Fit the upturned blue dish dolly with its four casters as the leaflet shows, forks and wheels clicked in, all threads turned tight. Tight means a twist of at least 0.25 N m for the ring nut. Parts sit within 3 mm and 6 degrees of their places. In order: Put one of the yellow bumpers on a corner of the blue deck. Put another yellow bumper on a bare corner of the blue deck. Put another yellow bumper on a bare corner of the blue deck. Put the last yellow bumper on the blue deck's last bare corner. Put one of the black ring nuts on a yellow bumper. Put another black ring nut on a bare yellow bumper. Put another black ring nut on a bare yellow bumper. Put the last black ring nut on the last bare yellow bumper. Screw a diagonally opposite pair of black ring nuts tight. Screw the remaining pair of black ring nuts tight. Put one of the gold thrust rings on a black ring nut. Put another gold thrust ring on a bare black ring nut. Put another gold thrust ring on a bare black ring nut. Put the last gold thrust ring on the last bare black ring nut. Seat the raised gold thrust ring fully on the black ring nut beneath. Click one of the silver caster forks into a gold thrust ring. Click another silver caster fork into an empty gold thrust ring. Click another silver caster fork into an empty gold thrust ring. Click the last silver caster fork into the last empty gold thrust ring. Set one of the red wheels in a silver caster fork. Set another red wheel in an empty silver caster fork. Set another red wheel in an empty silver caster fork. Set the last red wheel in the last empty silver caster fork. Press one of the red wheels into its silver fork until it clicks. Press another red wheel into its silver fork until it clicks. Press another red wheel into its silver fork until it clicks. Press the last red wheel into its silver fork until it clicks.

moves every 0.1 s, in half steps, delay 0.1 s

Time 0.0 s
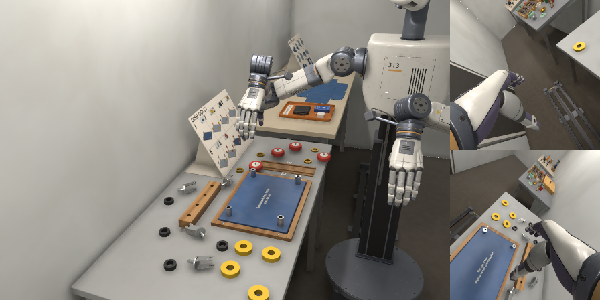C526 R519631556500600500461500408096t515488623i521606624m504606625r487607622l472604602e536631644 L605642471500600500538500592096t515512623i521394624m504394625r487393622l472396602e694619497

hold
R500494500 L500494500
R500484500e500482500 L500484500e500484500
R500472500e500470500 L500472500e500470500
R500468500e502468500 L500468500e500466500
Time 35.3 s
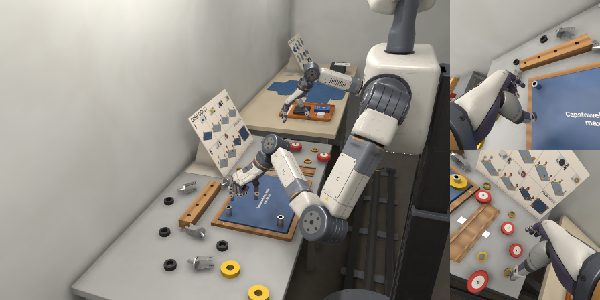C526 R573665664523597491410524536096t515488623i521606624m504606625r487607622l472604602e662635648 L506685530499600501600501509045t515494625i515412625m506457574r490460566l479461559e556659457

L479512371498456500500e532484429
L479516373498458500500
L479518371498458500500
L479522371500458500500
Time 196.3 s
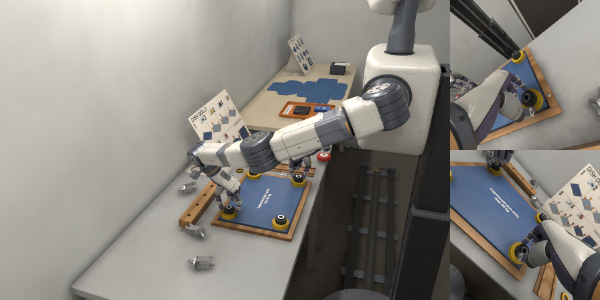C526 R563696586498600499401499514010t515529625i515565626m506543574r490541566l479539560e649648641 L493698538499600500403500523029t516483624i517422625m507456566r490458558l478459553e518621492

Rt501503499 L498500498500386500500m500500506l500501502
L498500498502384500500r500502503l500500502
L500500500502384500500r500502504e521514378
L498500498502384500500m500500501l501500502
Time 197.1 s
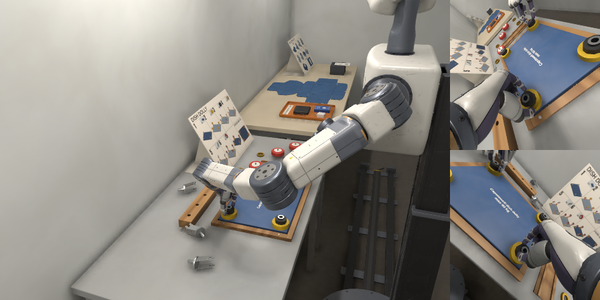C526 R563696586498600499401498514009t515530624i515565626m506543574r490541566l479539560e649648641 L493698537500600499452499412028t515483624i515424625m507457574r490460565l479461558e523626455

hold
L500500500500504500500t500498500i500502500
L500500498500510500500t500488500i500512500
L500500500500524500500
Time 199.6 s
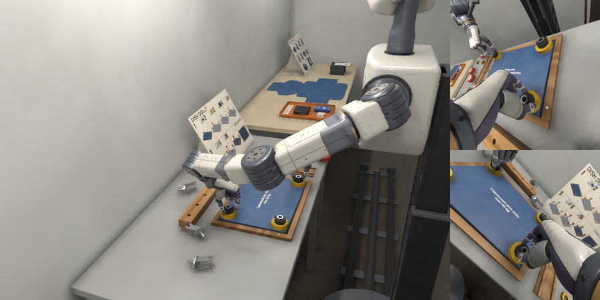C526 R563696586498600499401498514010t515529624i515565626m506543574r490541566l479539560e649648641 L493699537500600500405500468016t522474624i516432625m507455563r490457556l478459551e518625476

Rt500470501i499530500
Rt500467499i500531498
Rt500474496i501522496 Lt486467486
L500500504
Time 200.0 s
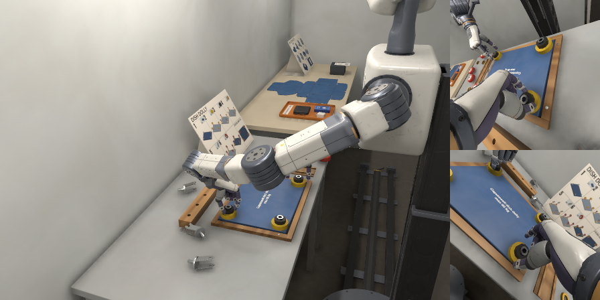C526 R563696586498600499401498514057t515498626i514598626m506543574r490541566l479539560e649648641 L493699537500600500405500468016t522474624i516432625m507455563r490457556l478459551e518625476

hold
hold
Ri500501500
L500500502500500500500
hold
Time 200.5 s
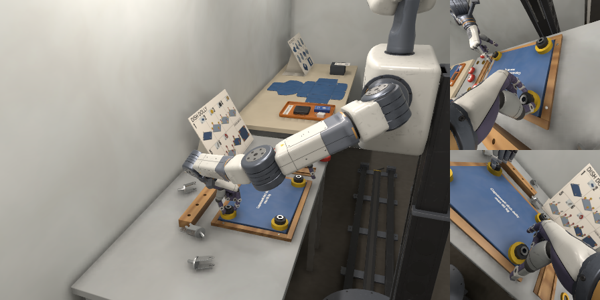C526 R563696586498600499401498514072t515488623i515606624m506543574r490541566l479539560e649648641 L493699536500600500405500468016t520474624i516432625m507455563r490457556l478459551e518625475

hold
hold
hold
R491472507500508500500t500511502i500489502 Lt494484495i502519494
R478446518500518500500i500488502 Lt501500500i500501500
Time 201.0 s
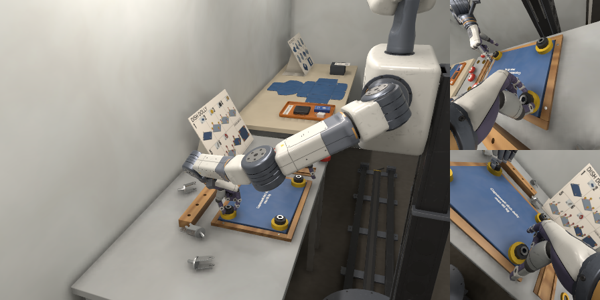C526 R563696586498600499401499514071t515488623i515605624m506543574r490541566l479539560e649648641 L493699536500600499406500467016t519474624i516432625m507455563r490457556l478459551e518625475

R443440540500546500500t500513501i500488501 Lt500502500i500498500
R415460563500570498500t500509497i500496498 Lt500503500i501496500
R396480576500586498500t500509493i500499498e402554437 Lt496508500i500492500m500501503r500501502l500501502
R391494579500590498500t500510487i500495490e390544432 L498496500t494508500i500492500m500501506r501504503l501503503
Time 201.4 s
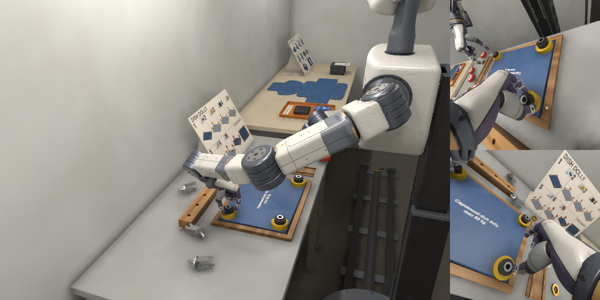C526 R549686596498600499415499552047t515505622i515590625m506543574r490541566l479539560e636655634 L493699537500600500405500468022t521479624i516427625m507455564r490457556l478459551e518625475

R389508581500592498500t501511484i501489482e385534428 L498472496500502502500t493507500i499497500r500501505l501502505
R389520583500592498500t500505491i501489483e381524423 L497446488500500504500t496502500i499500500m500500506r500501503
R391534581502592498500t500503496i500497495e379510425 L491434455497492506500t499499500m499500506r500500507
R393542577502588498500t501508497i500497503m500500499r500500499l500500499e379496429 L484440418495482510500r500501505l500500502
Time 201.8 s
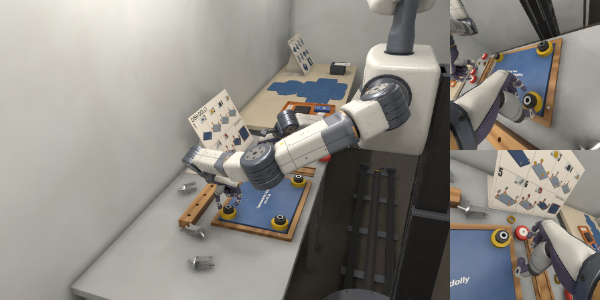C526 R531688610499600499452501588031t516514609i516578609m506543574r490541566l479539560e620660624 L493692535498600499405498468030t515485624i515424625m507456570r490459560l479461556e517623473

R404548568502580498500t501503497i500498498m500501500r500499500l500499500e384482436 L479444391493476511500r500501505
R415548560502570500500t500505500i501493496m500500499r500500499l500500499 L480448387493474511500t500499500m500500501r500500502l500500502
R437542548502554500500t500498500i500500496m500500501r500500501l500500501 L482448387493474511500
R454532537502540500500t500504499i501496498m500500499r500500499l500500499 L481448389493474511500l501500502
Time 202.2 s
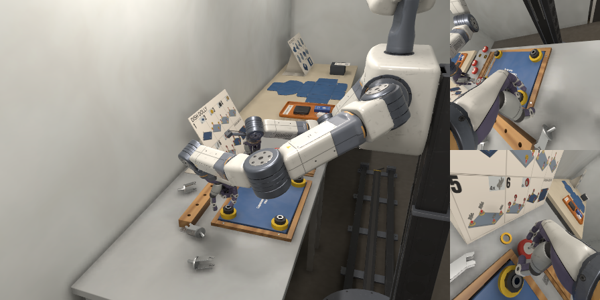C526 R512698624500600499504501600025t516519608i516574608m506544574r490540565l479539559e594656610 L488680513490599494413488452028t515483624i515424625m506456574r490460566l478461558e520614447

R474520521502522500500t500498499i500502500m500500501r500500501l500500501 L481446389493474511500
L481450391493474511500
L482454400493476511500e536460427
R500500500500500502500 L485462416495480510500e530462443
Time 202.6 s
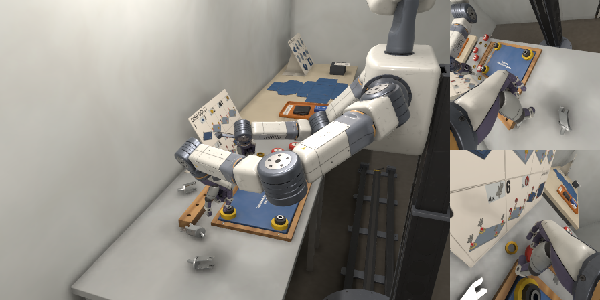C526 R509700626501600500514500599026t516518607i516575608m506544575r490540566l478539560e589653608 L484672494485598488422480440028t515483624i515424625m506456574r490460566l479461559e525609434

L489470436495486508500
L491478455496490504500
L495488475498494502500
hold
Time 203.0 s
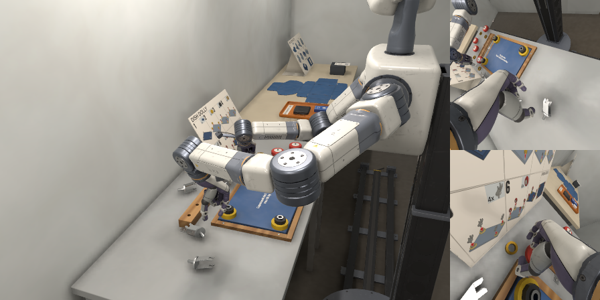C526 R509700626500600500514500599027t516518607i516576608m506544575r490540566l478539560e589653608 L482666482482597484429475434028t515483624i515424625m506456574r490460566l479461559e530603425

hold
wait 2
R498502500
R496506500
R494508499
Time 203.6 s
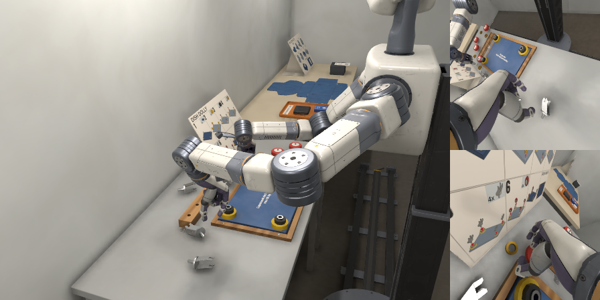C526 R509701626500600500514500599027t516518607i516576608m506544575r490540566l478539560e589653608 L482666482481597483429475434028t515483624i515424625m506456574r490460566l479461559e531602424

R494510501
R494510501
R494510501
R494510499
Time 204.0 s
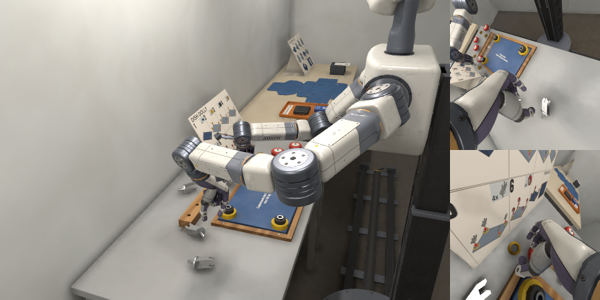C526 R508702627500600500514500599027t516518607i516576608m506544575r490540566l478539560e588653607 L482666482481597483429475434028t515483624i515424625m506456574r490460566l479461559e531602424

R494512499
R494512499
R494512501
R494510501
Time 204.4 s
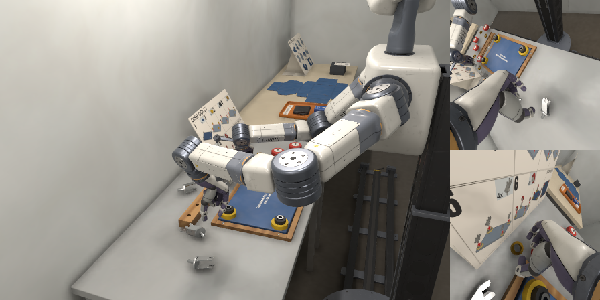C526 R507705627500600500514500599027t516518607i516576608m506544575r490540566l478539560e587652606 L482666482481597483429475434028t515483624i515424625m506456574r490460566l479461559e531602424

R496510502
R496510500
R496510500
R496512500
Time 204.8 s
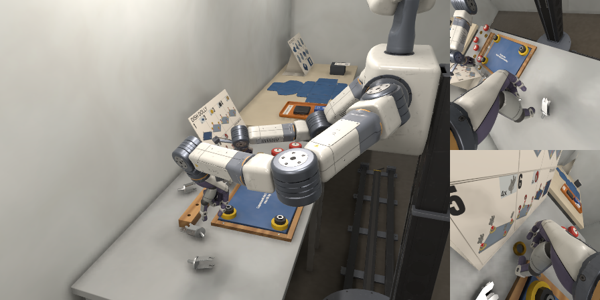C526 R506707627500600500514500599027t516518607i516576608m506544575r490540566l478539560e586652605 L482666482481597483429475434028t515483624i515424625m506456574r490460566l479461559e531602424

R498512500
R500512500
R500512500
R500514500
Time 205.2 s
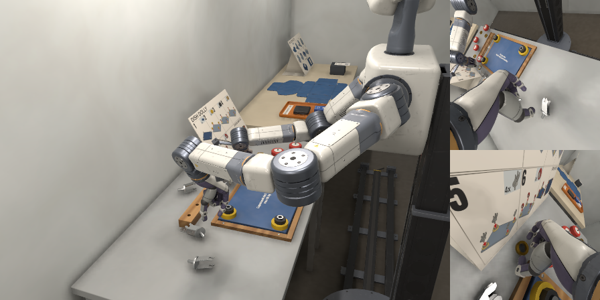C526 R505709627500600500514500599027t516518607i516576608m506544575r490540566l478539560e585652604 L482666482481597483429475434028t515483624i515424625m506456574r490460566l479461559e531602424

R500512500
R500512500
R500512500
R500512500
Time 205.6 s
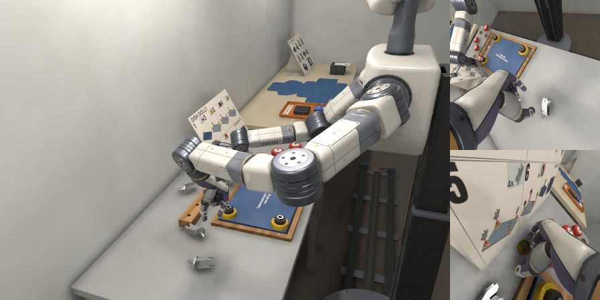C526 R505711627500600500514500599027t516518607i516576608m506544575r490540566l478539560e585652604 L482666482481597483429475434028t515483624i515424625m506456574r490460566l479461559e531602424

R500512500
R500512500
R500500500i500501500
hold
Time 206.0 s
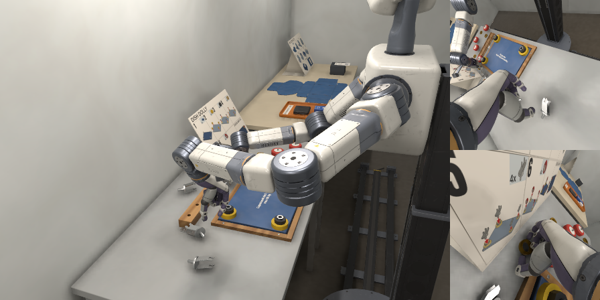C526 R505713627500600500514500599027t516517607i516576607m506544575r490540566l478539560e585651603 L482666482481597483429475434028t515483624i515424625m506456574r490460566l479461559e531602424

hold
hold
hold
hold
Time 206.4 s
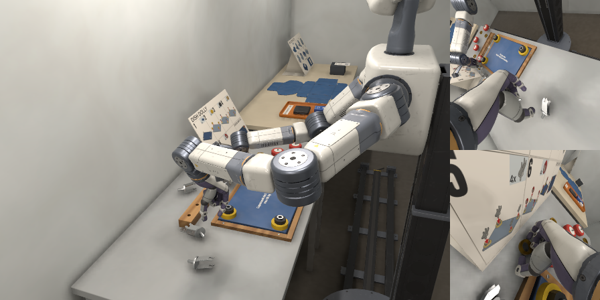C526 R505713627500600500514500599028t516517607i516576608m506544575r490540566l478539560e585652604 L482666482482597483429475434028t515483624i515424625m506456574r490460566l479461559e531602424

Ri500499500
R498500500502500498500t501512500i501488500
Rt500503499i500497499m500500499r500500499l501500499
Rt500505499i500496499m500500497r500500497l501500497
Rt501505498i501496498
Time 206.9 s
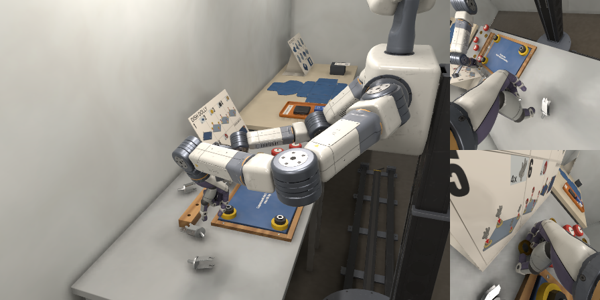C526 R505713627501600501514499599019t516523607i517571607m506544574r490540566l479539560e584651603 L482666482481597483429475434028t515483624i515424625m506456574r490460566l479461559e531602424

Rm500500497r500500497
Rt501506498i501495498m500500497r500500497l501500497
Rt501506498i501494498m500500497
Rt500507498m500500497r500500497
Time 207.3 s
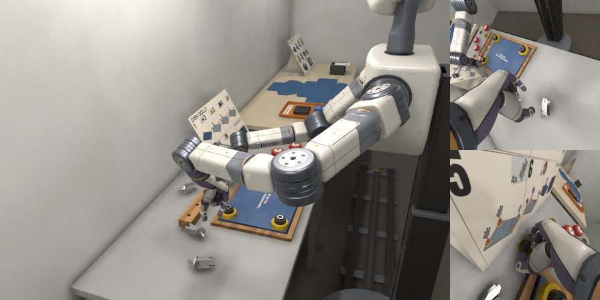C526 R505713627501600501514499599017t517525606i517570607m506544570r490540562l479539556e584651603 L482666482481597483429475434028t515483624i515424625m506456574r490460566l479461559e531602424

Rm500500497r500500497l500500498
R500484498m500500497l500500498
R500456496m500500497r500501497l500501498
R497436474500486500500
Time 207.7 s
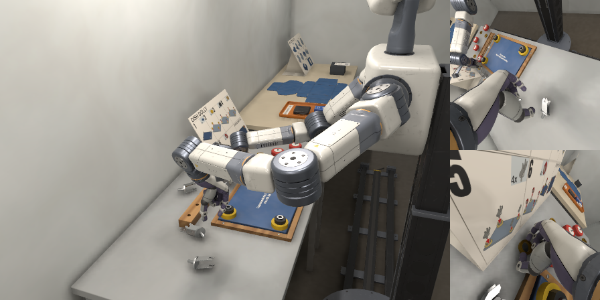C526 R505711627501600501514499599017t516525606i517569606m506544567r490540559l479539553e585651604 L482666482481597483429475434028t515483624i515424625m506456574r490460566l479461559e531602424

R491432437500464500500t501507498i501494499m500500497l500501499
R484442402500446500500
R482450385500438500500m500501498r500501499l500501499
R480458379500436500500e509510493
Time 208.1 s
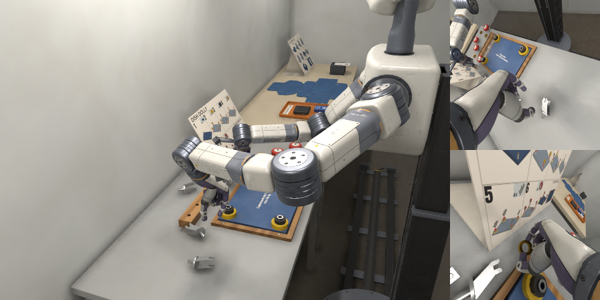C526 R504700617500600501495499600016t517525607i518569607m506544564r490541557l479540552e587654604 L482666482482597483429475434028t515483624i515424625m506456574r490460566l479461559e531602424

R479464377500434500500e503504492
R480470379498434500500r499501499l500501499e499502490
R481474375498432500500e495500485
R481482373498430500500e492498483
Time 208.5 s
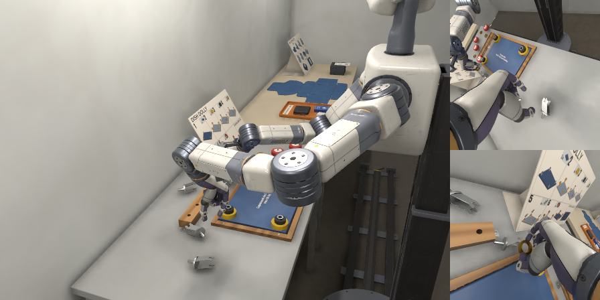C526 R499692591500600501449499586017t517525607i518569607m506545563r490542556l478542551e588655601 L482666482482597483429475434028t515483624i515424625m506456574r490460566l479461559e531603424

R479488373500430500500e488496483
R479496375500432500500e484494480
R479502377500434502500e475484489
R480506383498438502500e468474497
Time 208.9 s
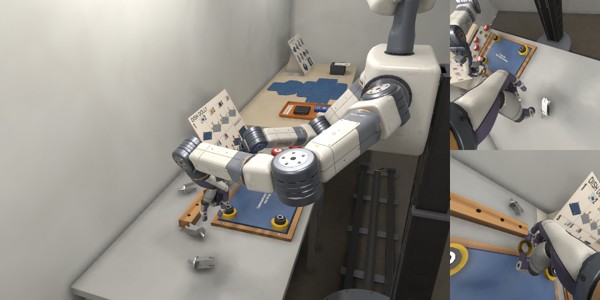C526 R496690569500600501419499559017t517525607i518569607m506545563r490542556l478542551e586654598 L482666482482597483429475434028t515483624i515424625m506456574r490460566l479461559e531603424

R483508396498442500500e461466504
R487508416498452500500e461464506
R489508436498464500500e465466506
R492506459498478500500e475474505
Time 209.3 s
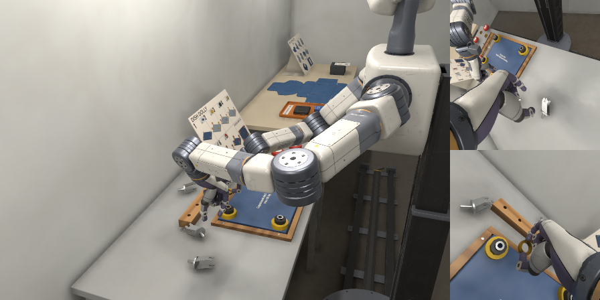C526 R492692549500600501403499524017t517525607i518569607m506545563r490542556l478542551e579649598 L482666482481597483429475434028t515483624i515424625m506456574r490460566l479461559e531603424

Re485486505
hold
R500500502
hold
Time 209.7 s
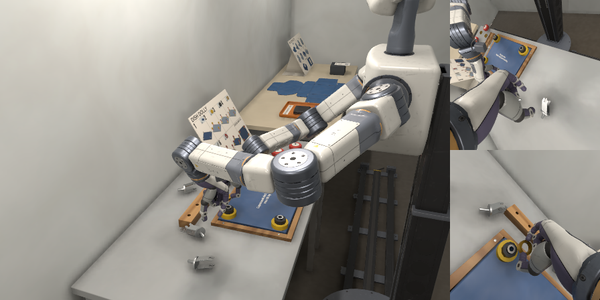C526 R491693544500600501401500514017t517525607i518569607m506545563r490542556l478542551e576645598 L482666482482597483429475434028t515483624i515424625m506456574r490460566l479461559e531603424

hold
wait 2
R506512483e495496493
R510522467e489490489
R510524463e487488487
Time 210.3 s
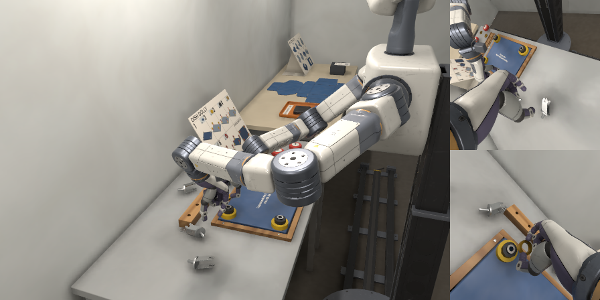C526 R491693543500600500401500515017t517525607i518569607m506545563r490542556l478542551e576645598 L482666482481597483429475434028t515483624i515424625m506456574r490460566l479461559e531603424

R507516473e491490489
R503510486e495496493
R503504494
hold
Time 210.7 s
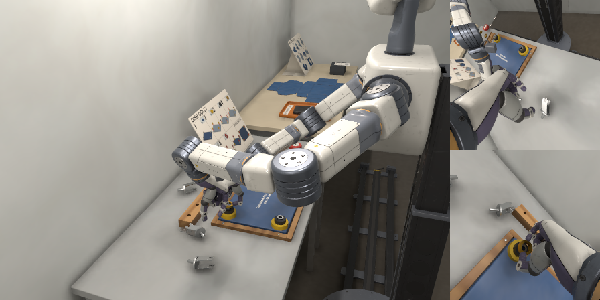C526 R493697537500600500401500514017t517525607i518569607m506545563r490542556l478542551e574643596 L482666482481597483429475434028t515483624i515424625m506456574r490460566l479461559e531602424

hold
hold
R500502500
R500506500e496494504
R500510500e493490505
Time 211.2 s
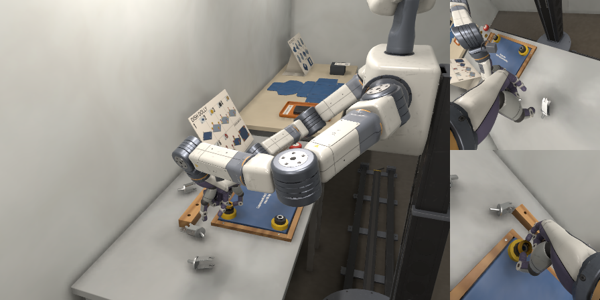C526 R493697537500600500401500514017t517525607i518569607m506545563r490542556l478542551e573643596 L482666482481597483429475434028t515483624i515424625m506456574r490460566l479461559e531603424

R500510500e491488505
R500508500e494490503
hold
Rt501508497i500493498r500501500
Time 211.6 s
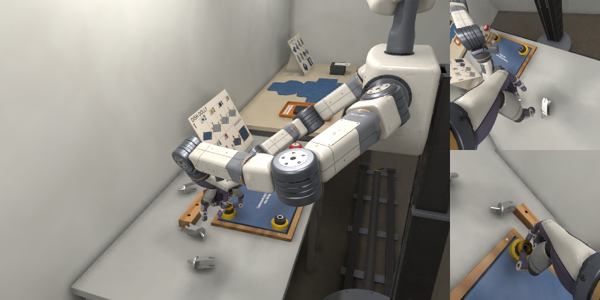C526 R493699537500600500401500515017t517525607i518569607m506545563r490542556l478542551e572641597 L482666482481597483429475434028t515483624i515424625m506456574r490460566l479461559e531602424

R500500500500498500500
hold
hold
R498500502
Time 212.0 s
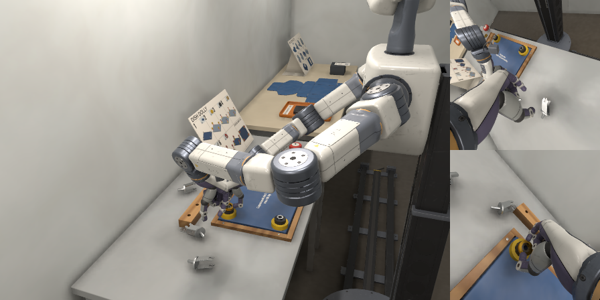C526 R493699537500600500401500514017t517525607i517569608m506545563r490543556l478542551e572641597 L482666482481597483429475434028t515483624i515424625m506456574r490460566l479461559e531602424

Re491490505
R498504502
R498506502e489486505
Re494492501
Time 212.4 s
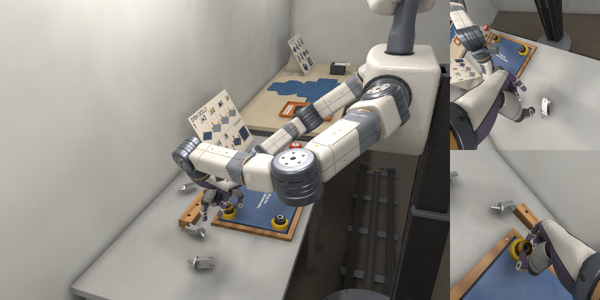C526 R492699538500600500401499514017t517525607i517569608m506545563r490543556l478542551e571640598 L482666482482597483429475434028t515483624i515424625m506456574r490460566l479461559e531603424

hold
hold
hold
Rt500504499i500496499
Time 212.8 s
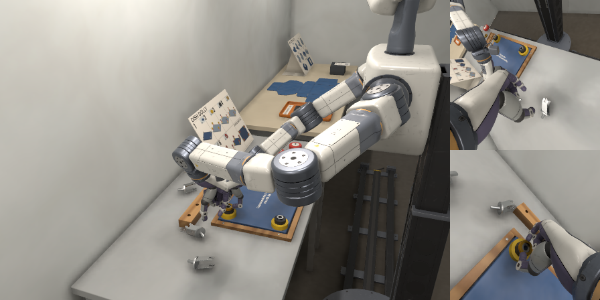C526 R492699538500600500401500514017t517525606i517569608m506545563r490543556l478542551e570639598 L482666482481597483429475434028t515483624i515424625m506456574r490460566l479461559e531602424

Rt500500501i500499500
Rt500498500i500502500
Rt499495501i499504500
Rt498492501i499507500m500499503r500499502l500499501
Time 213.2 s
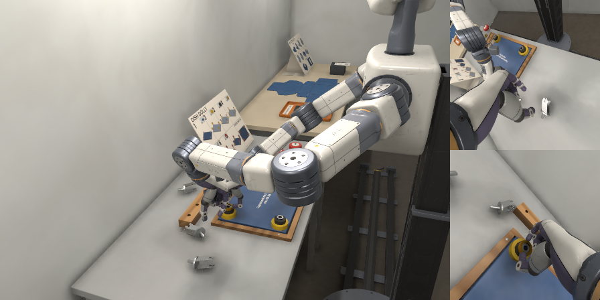C526 R492700538500600500401500514019t517524607i517571608m506545563r490543556l478542551e570639598 L482666482481597483429475434028t515483624i515424625m506456574r490460566l479461559e531602424

Rt499493500m500500506r500500504l501497503
Rt500496499m500500506r500499503l500499504
Rm500500506r500498506l501499503
Rm500500505r500498505l501499506
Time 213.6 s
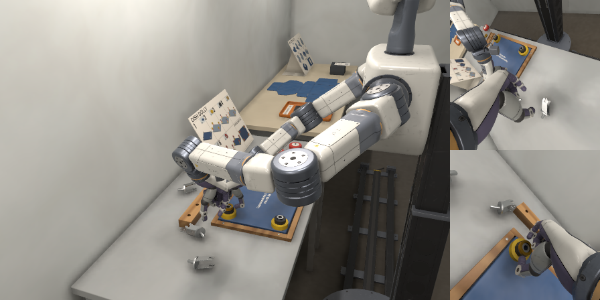C526 R492700538500600500401500514028t516517607i516577608m506544569r490542559l478540554e570639598 L482666482481597483429475434028t515483624i515424625m506456574r490460566l479461559e531602424

Rm500499505
R503488508500504500500r500500502
R508468521500510500500r500500502e493484525
R517458552500524500500e499484546
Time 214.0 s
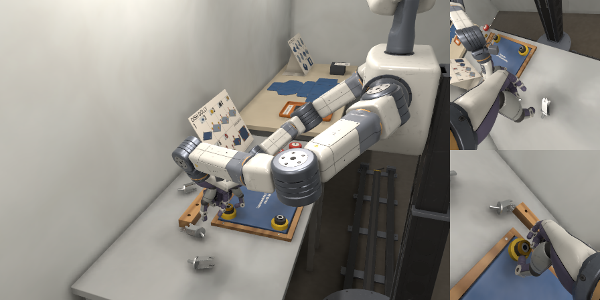C526 R493699539500600500401500515028t516517606i516577608m506543574r490540564l479539559e570639598 L482666482482597483429475434028t515483624i515424625m506456574r490460566l479461559e531602424

R529464588500540500500e509486565
R538476615500552500500e523496573
R541480625500556500500e531500574
R543484625500556498500e537506566
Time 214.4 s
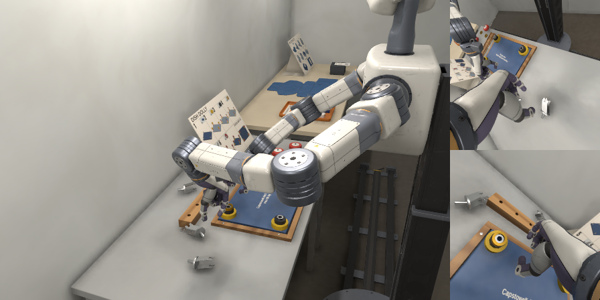C526 R498692555499600500409499540028t516517606i516577608m506543574r490540566l479539559e572636609 L482666482481597484429475434028t515483624i515424625m506456574r490460566l479461559e531602424

R543488627500558498500e542510561
R543492629500558498500e542508557
R543496629500560500500i500500499e543506555
R543496627500558500500
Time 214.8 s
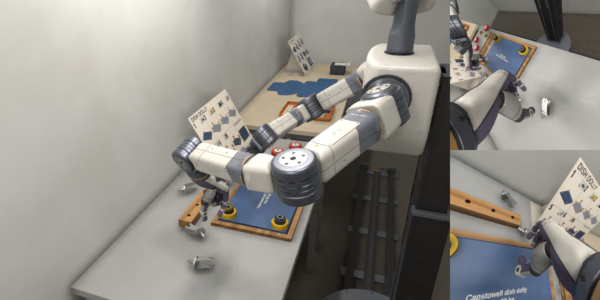C526 R507690579500600500430500571028t516517606i516577608m506543574r490540566l479539559e580638622 L482666482481597484429475434028t515483624i515424625m506456574r490460566l479461559e531602424

R543498627502558498500
R541504625500556498500
R541508623500558498500e542500541
R541514625500558500500e540498538
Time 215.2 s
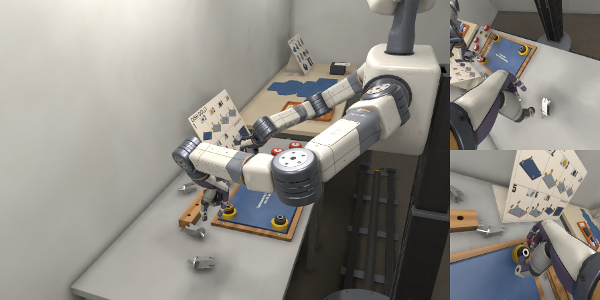C526 R515689603500600500462500592028t516517606i516577607m506543574r490540566l479539559e589639631 L482666482481597484429475434028t515483624i515424625m506456574r490460566l479461559e531602424

R539514625502556500500e539498534
R541520625500556500500e539500530
R543522625500558498500e537500528
R541524625500558498500e532498523
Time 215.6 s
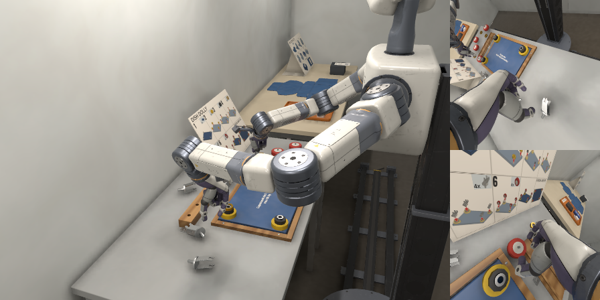C526 R524693630500600500504500600028t516517606i516577607m506543574r490540566l479539559e599639639 L482666482481597484429475434028t515483624i515424625m506456574r490460566l479461559e531602424

R540526621500554500500e528498519
R536526612502550500500e523496514
R535524604502546500500e515496512
R529522584500540500500e507498507
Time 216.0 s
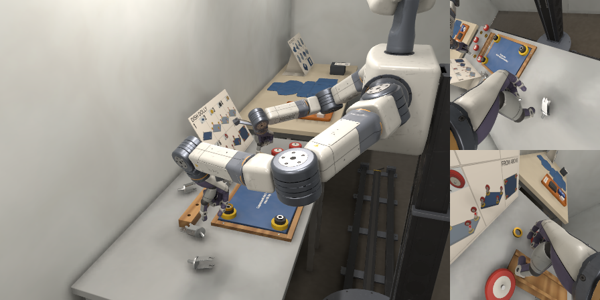C526 R531697650500600500534500594028t516517606i516577607m506543574r490540566l479539559e603638642 L482666482481597483429475434028t515483624i515424625m506456574r490460566l479461559e531602424

R523516567500530500500
R514510542500520500500
R506504521
hold
